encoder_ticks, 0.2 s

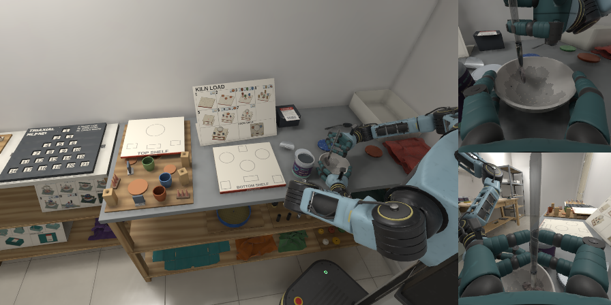R joints 35 66 -74 85 2 63 138, 431 -192 144, 20 98 1, 98 -20 0, 4, tips 19 -10 108, 19 10 107, -19 9 107, -19 -11 108. L joints 59 0 -128 86 -46 -56 -146, 375 -190 51, 60 -77 -21, -79 -62 0, 112, tips 18 66 131, 19 -66 131, -19 -67 131, -19 67 131. Torso joints 803. Base. Camera 101 667 918, 53 -45 -72, -63 -78 2
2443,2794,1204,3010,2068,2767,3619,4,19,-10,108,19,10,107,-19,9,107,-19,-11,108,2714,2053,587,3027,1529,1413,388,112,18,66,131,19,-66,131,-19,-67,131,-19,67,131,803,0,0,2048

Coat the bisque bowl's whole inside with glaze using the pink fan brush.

2439,2791,1206,3065,2069,2709,3612,0,19,-5,104,19,1,102,-19,2,102,-19,-2,101,2714,2052,586,3026,1530,1415,387,112,18,65,132,19,-65,132,-19,-66,131,-19,66,131,803,0,0,2048
